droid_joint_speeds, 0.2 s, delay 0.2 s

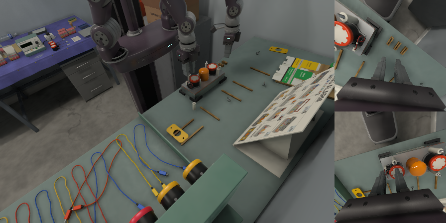R joints -41 15 33 102 0 30 45, 324 40 133, 0 1 -100, 8 100 1, 26. L joints 25 15 35 110 0 20 -1, 340 321 101, 0 0 -100, -41 91 0, 26. Torso joints 766. Base. Camera 805 -417 618, -56 34 -75, 64 76 -13

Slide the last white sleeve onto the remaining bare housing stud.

[0.51, 0.44, -0.02, -0.39, -0.02, -0.02, -0.04, 0.72, 0.00, 0.00, 0.00, 0.00, 0.00, 0.00, 0.00, 0.72, 0.000, 0.000, 0.000, 0.00]
